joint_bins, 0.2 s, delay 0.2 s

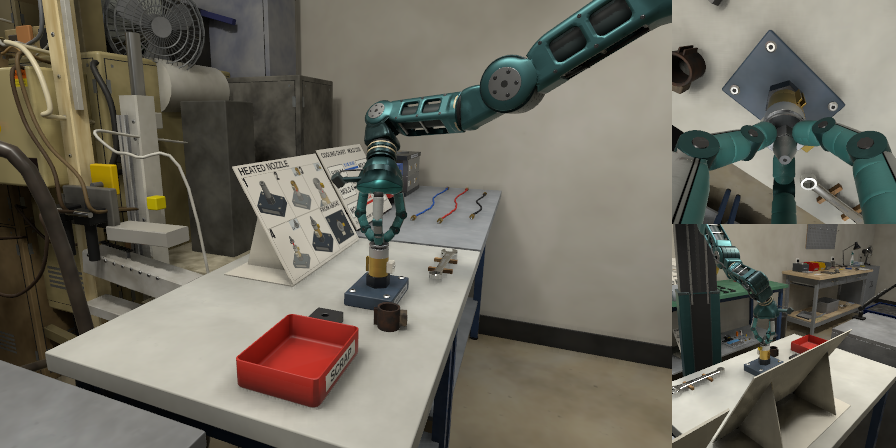R joints -5 50 35 35 -104 64, 579 103 135, -1 0 -100, 56 -83 0, 16, tips 0 -16 152, 15 8 152, -14 8 151. Torso joints 844. Base. Camera 46 781 369, 68 -70 -24, -72 -70 0

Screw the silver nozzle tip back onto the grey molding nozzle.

129 107 168 126 160 198 3 128 127 128 130 129 130 126 129 130 128 128 128 128
